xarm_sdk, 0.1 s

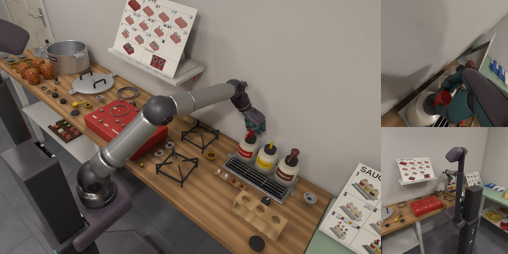R 680 -304 184, 7 1 -100, 34 -94 1, 18, tips 15 29 124, 24 62 125, 5 62 124, -10 43 56, -22 42 51. Base. Camera -203 -621 942, 60 46 -65, 64 -77 5
arm.set_servo_cartesian([679.9, -304.5, 183.5, 179.3, -4.3, 19.7])
arm.set_gripper_position(164)
arm.move_thumb(14.7, 28.6, 124.0)
arm.move_index(23.7, 61.8, 125.4)
arm.move_middle(5.1, 62.3, 124.2)
arm.move_ring(-10.0, 43.1, 55.9)
arm.move_little(-21.8, 41.7, 51.2)
base.move(0.0, 0.0, 0.0)

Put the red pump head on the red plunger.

arm.set_servo_cartesian([679.5, -304.6, 182.9, 179.5, -4.1, 19.6])
arm.set_gripper_position(53)
arm.move_thumb(14.8, 27.1, 124.0)
arm.move_index(23.8, 62.5, 125.5)
arm.move_middle(5.1, 63.0, 124.3)
arm.move_ring(-10.4, 42.7, 55.8)
arm.move_little(-21.2, 41.4, 51.4)
